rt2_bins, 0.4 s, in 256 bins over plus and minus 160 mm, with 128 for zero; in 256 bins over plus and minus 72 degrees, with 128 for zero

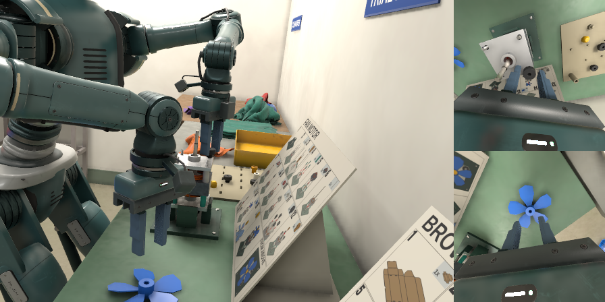R 346 -305 97, 1 1 -100, -48 -88 -1, 36. L 376 16 176, 0 0 -100, 38 92 0, 35. Base. Camera 520 -864 421, -12 96 -27, 98 15 11

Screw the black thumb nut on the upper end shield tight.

0 128 128 128 128 128 128 171 128 128 128 128 128 217 175 128 128 128
